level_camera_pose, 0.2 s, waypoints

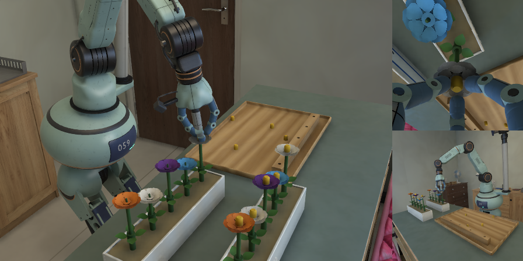R -3 491 923, 15 99 9, -1 -9 100, 18, tips 0 -18 146, 15 9 147, -13 7 145. Base. Camera 699, -2 46 89, 100 3 0
R499623481515599509499491600018t500500500i500500500m500500500 B500500500

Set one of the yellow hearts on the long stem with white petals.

R499623481515599509499491600022t500498500i502502501
